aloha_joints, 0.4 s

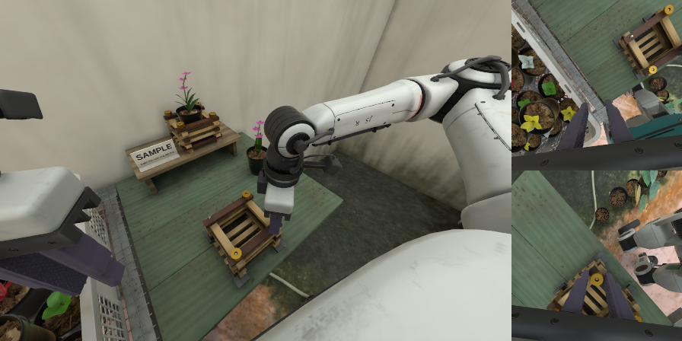R joints 106 52 -103 133 -83 83 -153, 324 -185 912, 0 0 -100, -79 61 0, 32. L joints 114 38 -82 125 119 -97 -104, 299 119 1048, 0 1 -100, -24 -97 -1, 35. Torso joints 329. Base. Camera 144 -38 1303, 65 -33 -68, -45 -89 0
[1.993, 0.657, -1.432, 2.180, 2.075, -1.697, -1.810, 0.27, 1.848, 0.909, -1.801, 2.321, -1.454, 1.451, -2.671, 0.25, 0.329, 0.000, 0.000, 0.000]

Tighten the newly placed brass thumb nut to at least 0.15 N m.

[1.994, 0.658, -1.431, 2.180, 2.075, -1.698, -1.811, 0.27, 1.843, 0.910, -1.796, 2.320, -1.455, 1.453, -2.754, 0.00, 0.329, 0.000, 0.000, 0.000]
